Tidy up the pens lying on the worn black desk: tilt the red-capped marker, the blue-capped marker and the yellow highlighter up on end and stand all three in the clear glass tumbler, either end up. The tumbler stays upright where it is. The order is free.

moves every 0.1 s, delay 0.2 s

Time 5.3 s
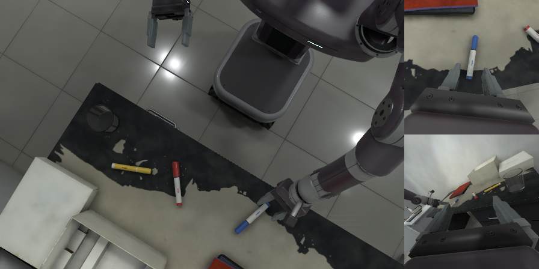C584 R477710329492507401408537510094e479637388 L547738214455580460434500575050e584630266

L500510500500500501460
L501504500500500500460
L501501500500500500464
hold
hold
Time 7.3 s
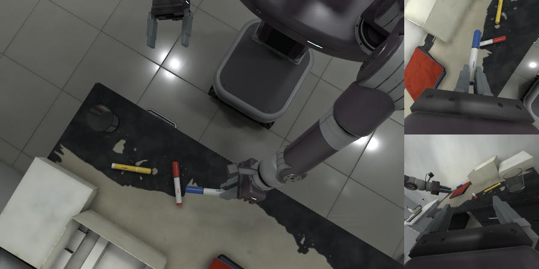C584 R477710329492507401408537510094e479637388 L512712230442575467516550585016e573615283

L450479529478532494500
L449481529478532494500
L449483529477531494500
L449484528476531495500
L450484528476530496500
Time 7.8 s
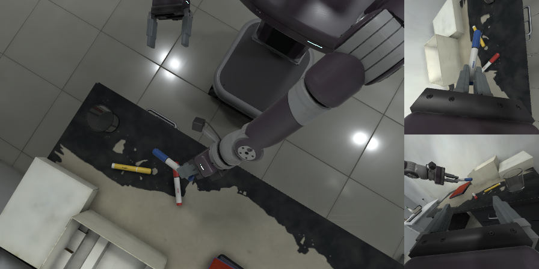C584 R477710329492507401408537510094e479637388 L488702244435571473558569543016e564614292

L452485527476530496500
L454487526475529496500
L455489525474529496500
L457490523474529497500
L461492522474529497500
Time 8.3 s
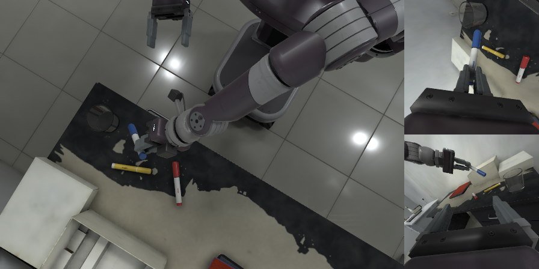C584 R477710329492507401408537510094e479637388 L459695260429567479570564468016e553617298

L464494520473528498500
L468496518473527499500
L472498516475525499500
L477500514479521499500
L483505511486514500500
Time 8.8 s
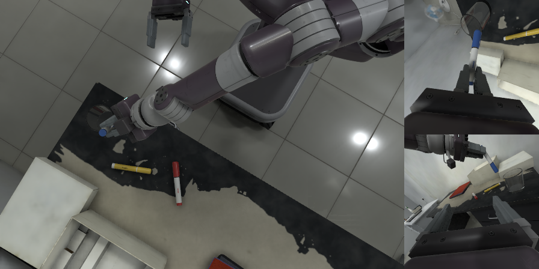C584 R477710329492507401408537510094e479637388 L441692270424563485545535418016e543625302

L488508508492508500500
L494506505496503500500
hold
hold
hold
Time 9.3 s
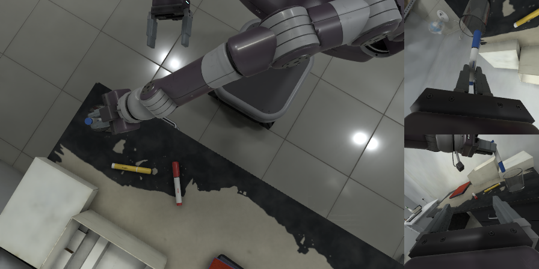C584 R477710329492507401408537510094e479637388 L432695275422561488525513404016e538633304

hold
hold
L502499499
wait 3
L495502501500500501500
L488506500501500502500
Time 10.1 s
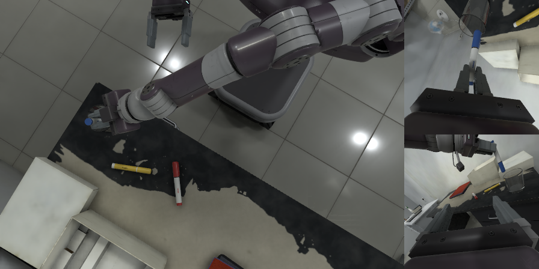C584 R477710329492507401408537510094e479637388 L432695275422561488525513404016e538633304

L487513501501500502500
L490517501
L494524503
L498530504
L500532505
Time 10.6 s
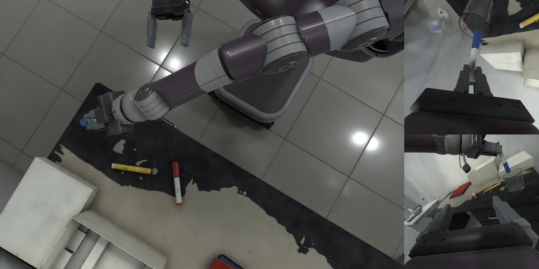C584 R477710329492507401408537510094e479637388 L427700275421560488525515404016e535642303

L501531505
L501526504
L501519503e499517501
L501512502500500501500e498510501
L501507502500500501512
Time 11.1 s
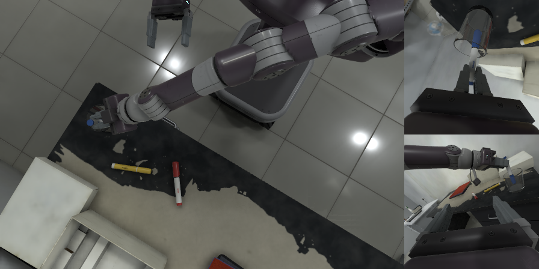C584 R477710329492507401408537510094e479637388 L426716277421560488525515404016e533656304

hold
L502499501500500500500
hold
hold
L502499500
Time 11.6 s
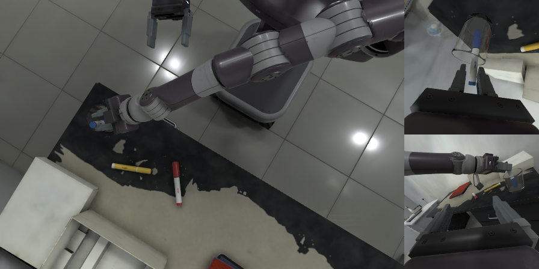C584 R477710329492507401408537510094e479637388 L426721277420559488525515404028e533659304

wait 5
L502498501
hold
hold
hold
L505496501
L508491502
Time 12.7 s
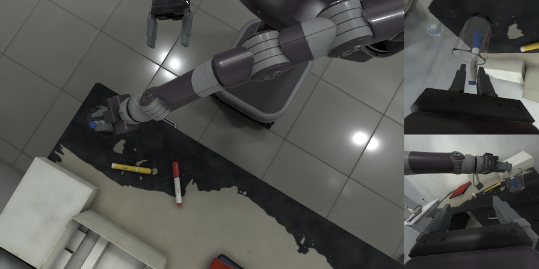C584 R477710329492507401408537510094e479637388 L426720277420559488525515404028e533659304

L513485501
L520481501500500500522
L531477500
L540474499500499499530
L549474496500497498500
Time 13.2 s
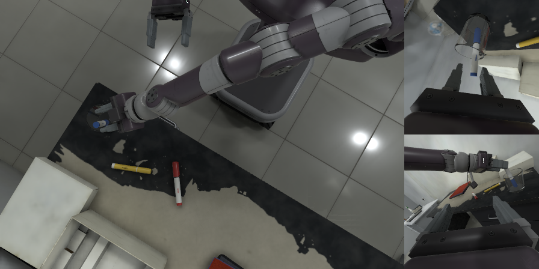C584 R477710329492507401408537510094e479637388 L432714278420559488525515404050e536652305

L555477493501494497522
L558482491501491493500
R501499498500500500485 L560486489501489490500
R501500488501500501500 L561488488500487488500
R501500476504500502486 L562491487500487486500
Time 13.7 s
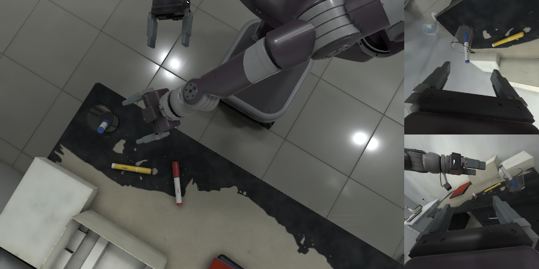C584 R477710329492507401408537510094e479637388 L455704275424562482533514407094e555633308

R501500462508499505500 L563493486500487486500
R502502452512497507485 L565494485500486486500
R502503446514496508500 L565495485500486487500
R502503443515496508500 L566497486499486489500e516471500
R502502443514496508500 L565498486497486490500e522481504
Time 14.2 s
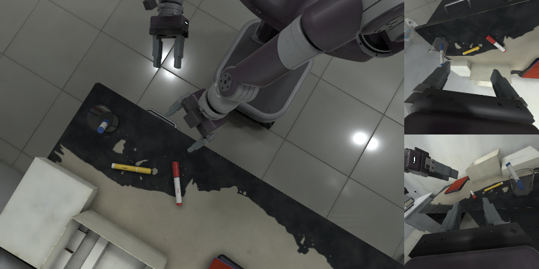C584 R477711311495520402405529511050e480632372 L489698268447578466558503419094e563606309

R504503443514495507500 L565497486495486491500e522486504
R504504443514495507500 L564497485493486491500
R503506443514494507500 L564498484492485491500
R502508444514494507500 L564497484491484491500
R502511445515493507500 L564497485491484491500
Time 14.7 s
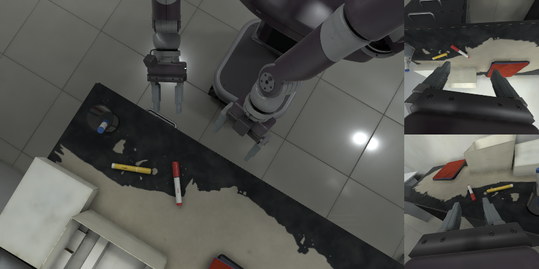C584 R478714285499541409401515508050e491623349 L518697261468581452574490433094e574595310

R503515447516491506500 L564497486493484491500
R503520450516491506500 L563498487495484491500
R502525457514492506500 L558498489497486492500
R502527467511493505500 L550499491499489493500
R501524479507495503500 L538499494500493496500
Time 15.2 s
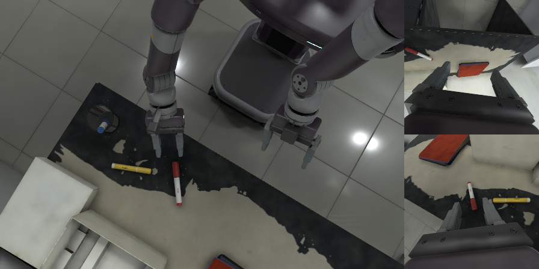C584 R478722256506564423400504495050e495625331 L551696253495577437586471457094e582592311

R501519489 L526499497500496498500
R501510496 L514499499
L506499500
hold
hold
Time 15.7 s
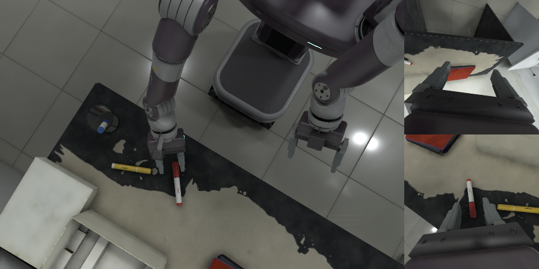C584 R479733246508572431401500488050e494634321 L568696250506577436588465467094e588590310

hold
hold
L499499501
R501498502
hold
hold
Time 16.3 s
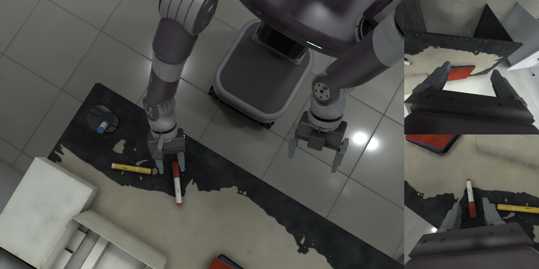C584 R479733246508572431401500488050e494635321 L568696250507577436588465467094e587590310

R500499500
hold
R502507498
R504521493 L500500501
R505531491
R504532492
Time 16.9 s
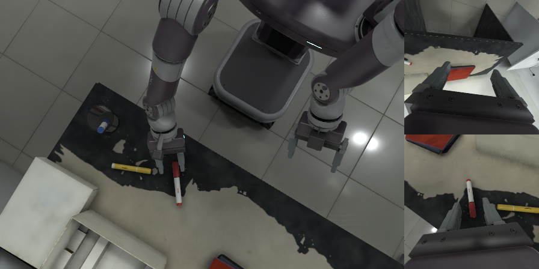C584 R479734246508572431401500488050e494635320 L568696250507577436588465467094e587590310

R502526496
R501516499
R501508501499501500460
R501502501499501500460
R500500501500500501460
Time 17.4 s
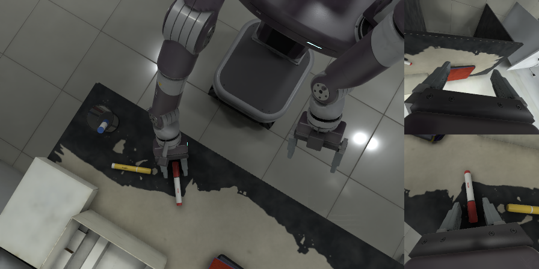C584 R480748242508573432401500488050e494649317 L568696250507577436588465467094e587590310

R500499500500500501481
R500499500500500500500
hold
hold
hold
